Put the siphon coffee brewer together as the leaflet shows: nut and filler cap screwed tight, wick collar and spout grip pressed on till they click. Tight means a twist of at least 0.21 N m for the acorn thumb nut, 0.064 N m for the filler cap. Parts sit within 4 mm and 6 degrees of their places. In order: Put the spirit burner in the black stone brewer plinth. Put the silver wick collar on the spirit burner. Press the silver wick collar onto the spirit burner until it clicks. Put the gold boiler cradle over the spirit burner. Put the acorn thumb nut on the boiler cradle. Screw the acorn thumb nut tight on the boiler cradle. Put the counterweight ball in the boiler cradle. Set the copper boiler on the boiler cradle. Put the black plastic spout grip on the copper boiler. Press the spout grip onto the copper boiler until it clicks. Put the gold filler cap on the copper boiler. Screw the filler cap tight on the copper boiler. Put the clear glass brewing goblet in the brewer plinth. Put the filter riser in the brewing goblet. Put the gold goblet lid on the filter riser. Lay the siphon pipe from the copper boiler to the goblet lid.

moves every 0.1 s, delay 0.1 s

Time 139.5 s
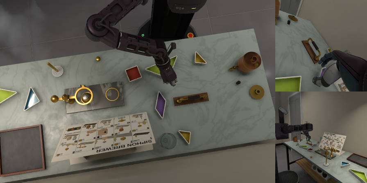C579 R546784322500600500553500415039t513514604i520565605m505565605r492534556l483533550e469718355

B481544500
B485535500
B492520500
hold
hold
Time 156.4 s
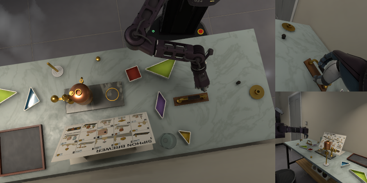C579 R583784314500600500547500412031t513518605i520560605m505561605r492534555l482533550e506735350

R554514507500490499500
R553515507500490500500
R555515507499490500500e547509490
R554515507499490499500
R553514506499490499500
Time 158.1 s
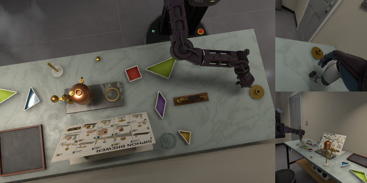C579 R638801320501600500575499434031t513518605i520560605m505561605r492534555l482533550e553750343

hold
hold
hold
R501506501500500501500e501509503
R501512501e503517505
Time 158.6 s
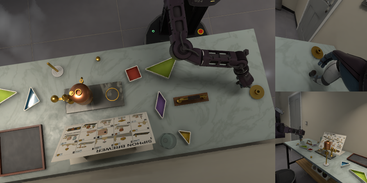C579 R637801320501600500575499434031t513518605i520560605m505561605r492534555l482533550e552750343

R501517501e502518506
R500517501
R500511501
hold
hold
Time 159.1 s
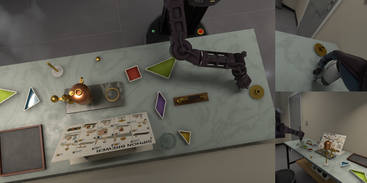C579 R637808320500600500575500434031t513518605i520560605m505561605r492534555l482533550e553757346

R501500501t500507500i500494500m500495500
Rt500512500i500489500m500489500
Rt500509500i500491500m500491501
Rt500506498i500498499m500498499
Rt501510496i500497498m500497498r500500498l500500498
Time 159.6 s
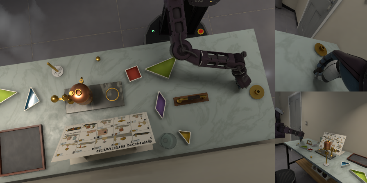C579 R638808320500600500575500434015t513526605i520552606m505553606r492534555l482533550e553757346

Rt501514495i499495498m500495497l501500498
R500499501t501512497i499493499r500500497
R500497501t501510497i499493498l501501498
R500493500m499494498r500500498l500500498
R500487500i499494498r500500498l500500498
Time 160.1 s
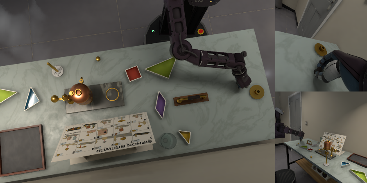C579 R637808320500600500575500434012t513528604i520552605m506553605r492534552l483534547e553757346

R500481501r500500498l500500498
R500478501
R500479501r500500498l500501498
R500487501
hold
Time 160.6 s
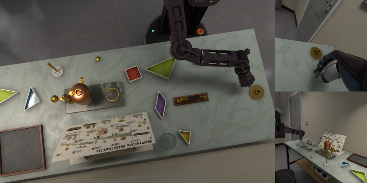C579 R637798320500600500575500434012t513528604i520552605m505553605r492534549l482534544e552752344

Rr500501499l500501499
hold
R500500501500501500500
R493498500500503500500
R483496498500507500500t500510497r499501499
R471493496500511500500
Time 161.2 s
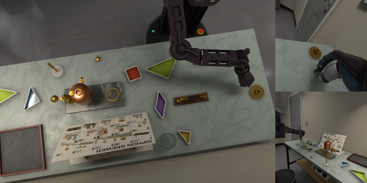C579 R635797320500600500573500431012t513528604i520552605m505553605r492534548l482535543e551752344

R462491495500515500500e469494497
R457490495500517500500e467480495
R454489495500519501500e468467494
R453489494500519501500e469461496
R453489494501519501500e471459499
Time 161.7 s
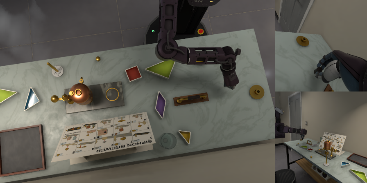C579 R614793317500600500550500413012t512528604i520552605m505553605r491535547l482535543e536744342

R452489494501519500500e472459502
R453490494500519500500e475459505
R453490494500519501500e478462507
R454490494501519501500e479467509
R458491495501517501500e480473510
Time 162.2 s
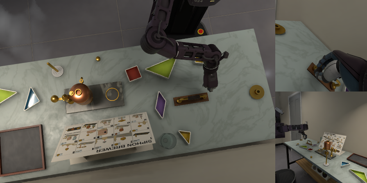C579 R589787313500600500518500402012t512528604i520552605m505553605r491535547l482535543e521724343

R463493496500515501500e480483510
R472496497500512501500e486492507
R482499498500508501500e490492505
R492500499e497494502
hold
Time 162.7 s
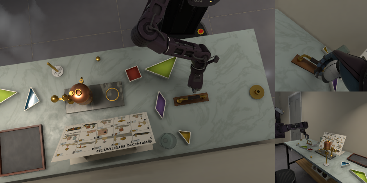C579 R574785311500600500497500400012t512528604i520552605m505553605r491535547l482535543e513716348

hold
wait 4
R502499501
hold
hold
hold
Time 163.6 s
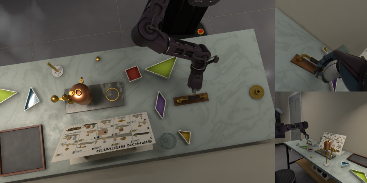C579 R574785311499600500497500400012t512528604i520552605m505553605r491535547l482535543e513715348

B499498496
B497494484
B494488467
B491483451
B488479439
B487477434
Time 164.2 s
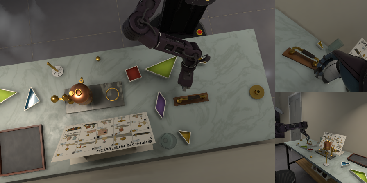C579 R559785315499600500488500401012t512528604i520552605m505553605r491535547l482535543e501715357

B486476431
B487478437
B489481446
B492486460
B496492476
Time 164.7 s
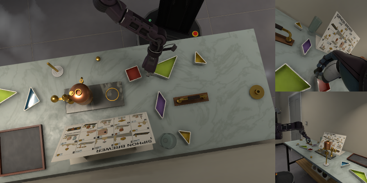C579 R520785332500600500465500406012t512528604i520552605m505553605r491535547l482535543e474715385

hold
hold
hold
hold
hold
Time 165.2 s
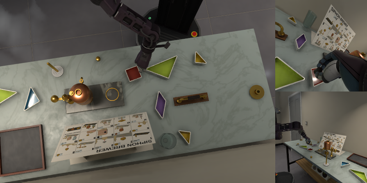C579 R515785335499600500461500408012t512528604i520552605m505553605r491535547l482535543e470715391

R492496499500503500500t501510497i498493498r500501499
R483492495500506500500
R470487492500511500500
R459483490500514500500
R452480488500516500500e488492516
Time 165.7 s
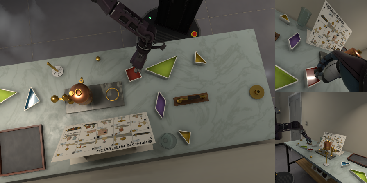C579 R507782333500600500454500411012t512528604i519552605m505553605r491536547l482535543e468714394

R450480488500517500500e491491514
R450480488500518501500e494490511
R449480488500518501500e499486507
R450480488499517501500e501488504
R450480487499517501500e501494502
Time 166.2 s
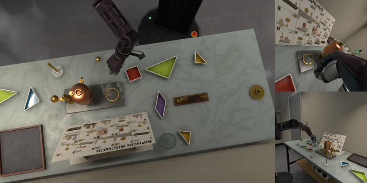C579 R480772327500600501429501430012t512528604i519552605m505553605r491536547l482535543e464709400

R450481487500517501500e502500498
R449482487500518501500e505501494
R450484487500518501500e508504489
R452486488499517501500e510506485
R458491490499514501500
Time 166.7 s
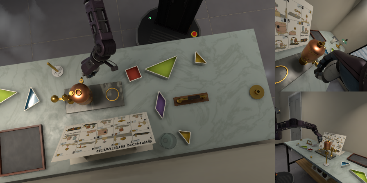C579 R453763320500600501411501455012t512528604i519552605m505553605r491536547l482535543e466708398

R467499492499511501500
R482515495500507501500
R495527498
R501529500
R502522501
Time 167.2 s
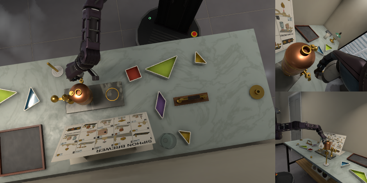C579 R439767316500600500404500471012t512528604i519552605m505553605r491536547l482535543e469715391

R501512501t500506499i500496499m501496499
hold
hold
Rt501508498m500497499
hold
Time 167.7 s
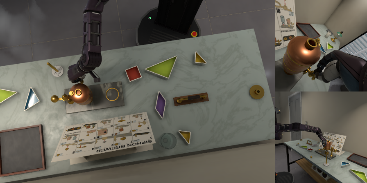C579 R439773316500600500404500471013t512526605i520551605m506553605r491536547l482535543e469718391

hold
R503501500
R503503500
R503506500
R502507500
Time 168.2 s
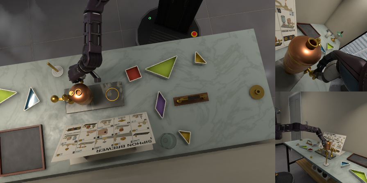C579 R439774316500600500404500471013t512527605i520551605m506553605r491536547l482535543e469719391

R501506500
R501504501
R501502501
hold
hold
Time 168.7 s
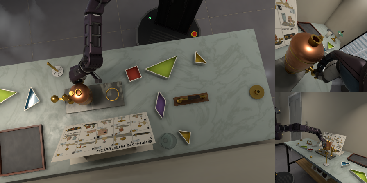C579 R439777316500600500404500471013t512527605i520551605m506553605r491536547l482535543e469720390

Rt501506498i499497499
Rt500502500i500499500m500499500
Rt500499500i500501500m500501500
Rt500497500i500503500m500503500
Rt500495500i500505500m500505500
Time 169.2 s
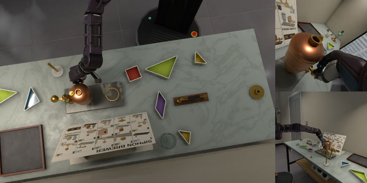C579 R439777316500600500404500471015t512525605i520552605m506554605r491536547l482535543e469720390

Rt500491500i500509500m500509500r500499503l500498502
Rt500494500i500506500m500505500l500499502
Rr500498506l501498505
Rr500500504l500499503
Rt501500500r500500503l500500501
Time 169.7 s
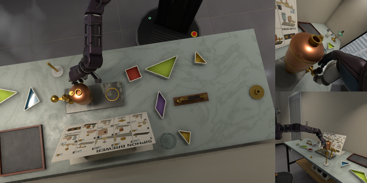C579 R439777316500600500404500471030t512518605i520560605m506561605r491534551l482533546e469720390

Rr500500502l500499502
Rl501499502
Rr500500502
Rl501500501
Rr500500501
R502498501
R502489501l500501501
R501479501t500494500i500506500m500506500e501488501
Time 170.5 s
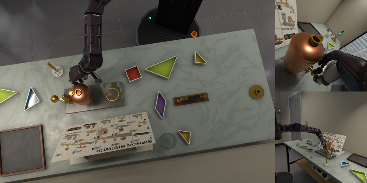C579 R439777316500600500404500471030t513518605i520560605m506561605r491534555l482532549e469720391

R501470501t500482500i500518500m500518500e502484502
R502465500500498501500t500477500i500524500m500523500e502482503
R502470499499495502500
R502478499498492504500
R502485499498489505500t500497499
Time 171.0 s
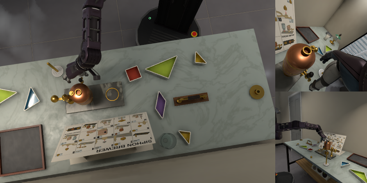C579 R439763316498600499405498468074t513496605i520583606m506582605r491534555l482533550e469713392

R502486499498487506500
R503489499497487506500
R503491498496487505500
R502493499496487505500
R502493499496487505500
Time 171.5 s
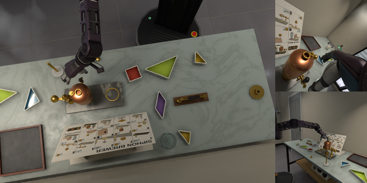C579 R439757315489599493415487449079t513494604i520585605m506585605r491534555l482533550e465709398

R502494499496487505500
R502495499496488505500
R502495499496488505500e493498512
R502495499495487504500e493497512
R502495499495487504500e492501513
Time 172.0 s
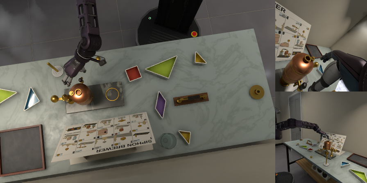C579 R439754314483597483431476432079t513493604i520585605m506585605r491534555l482533550e461708405

R501497499495487504500
R501498499495487504500
R502497499495487503500
R502497499494487503500
R501498499494487503500
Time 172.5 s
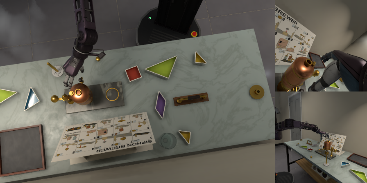C579 R440752312482594471450465420079t513493604i520585605m506585605r491534555l482533550e456710411

R501498499494487503500
R501498499494488502500
R502498499494488502500
R501499499494487502500
R501500499494487501500
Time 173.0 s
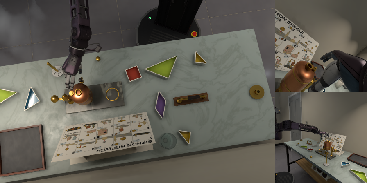C579 R440751311486589457471455416079t513493604i520585605m506585605r491534555l482533550e453713416

R501501499494487501500
R502501499494488501500
R502500498493488501500
R499499499493489501500e511479488
R499498500493488501500e505495492
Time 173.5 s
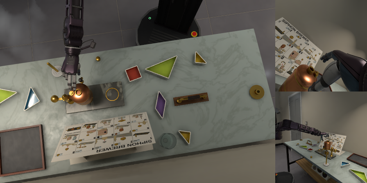C579 R440753309495584445492445417079t513493604i520585605m506585605r491534555l482533550e455709415

R500505501495488499500e499510494
R500506499495488499500e499515494
R501513499496491500500e497520496
R502520500497495500500e495524498
R501522501499498500500e495523500
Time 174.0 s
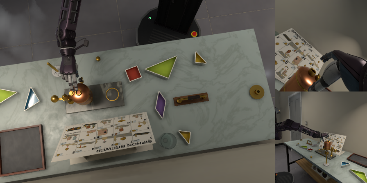C579 R440755309507578438508437423079t513493604i520585605m506585605r491534555l482533550e455713412

R501520501e496521500
R501512500
hold
R502500501
hold
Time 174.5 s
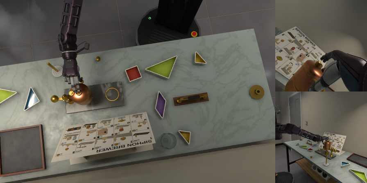C579 R440763308508577437509437423079t513493604i520585605m506585605r491534555l482533550e454721411

hold
R501501500
R501503499499500500500
R502505499
R501505500e499508502
